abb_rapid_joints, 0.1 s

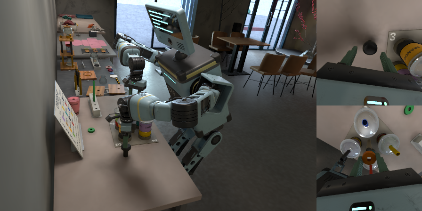R joints 138 14 -96 113 -71 82 48, 364 2 221, 0 0 -100, 75 -66 0, 37. L joints 128 44 -112 113 93 -74 47, 460 202 98, 0 0 -100, -33 -94 0, 68. Torso joints 412. Base. Camera 715 1095 784, -37 -81 -46, -93 37 10
T_ROB_R: MoveAbsJ [137.8,14.1,-95.7,112.8,-70.6,81.9,47.7], vmax, fine, tool0;
T_ROB_R: g_MoveTo 37.4;
T_ROB_L: MoveAbsJ [128.1,44.1,-111.7,113.1,93.2,-74.3,47.4], vmax, fine, tool0;
T_ROB_L: g_MoveTo 68.3;
Set_torso [411.8];
Set_base [0.0,0.0,0.0];

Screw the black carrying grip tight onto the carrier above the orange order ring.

T_ROB_R: MoveAbsJ [137.7,14.1,-95.8,112.9,-70.7,81.8,47.8], vmax, fine, tool0;
T_ROB_R: g_MoveTo 34.7;
T_ROB_L: MoveAbsJ [128.0,44.1,-111.7,113.1,93.0,-74.2,47.5], vmax, fine, tool0;
Set_base [-0.1,0.0,0.0];
